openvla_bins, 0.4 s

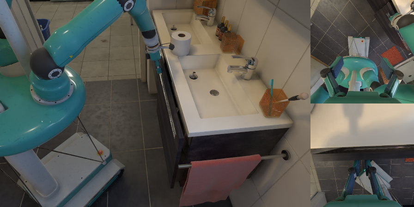R 20 -188 1135, 22 67 71, 12 71 -70, 14. L -241 -491 881, -2 70 71, 79 45 -42, 96. Camera 1112, 2 -70 -71

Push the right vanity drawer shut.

150 127 131 127 126 129 37 128 128 128 128 128 128 255
